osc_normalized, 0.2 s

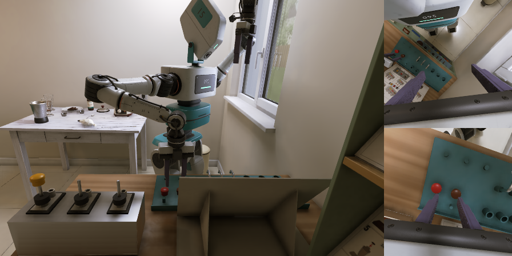R 291 -414 74, 0 0 -100, 66 75 0, 51. L 320 40 546, 0 0 -100, 0 100 0, 128. Base. Camera 720 -933 539, -54 78 -33, 81 59 5

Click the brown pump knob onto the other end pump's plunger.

[0.036, 0.093, -0.052, -0.006, 0.006, 0.008, 0.20, 0.000, 0.000, 0.000, 0.000, 0.000, 0.000, -1.00, 0.000, 0.000, 0.000]
